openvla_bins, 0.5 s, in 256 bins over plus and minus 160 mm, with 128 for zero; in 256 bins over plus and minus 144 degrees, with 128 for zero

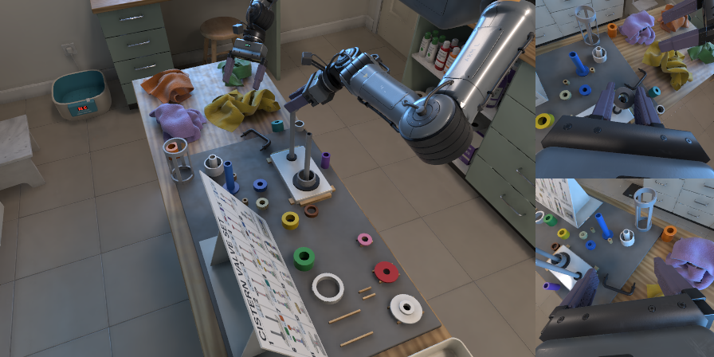R -83 -300 1238, -28 96 5, -91 -29 30, 94. L 70 -213 1116, -67 30 68, 34 -69 64, 35. Base. Camera 1697, -2 -68 -73

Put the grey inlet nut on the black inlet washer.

128 128 128 128 128 128 255 128 139 138 128 128 128 70 128 128 128
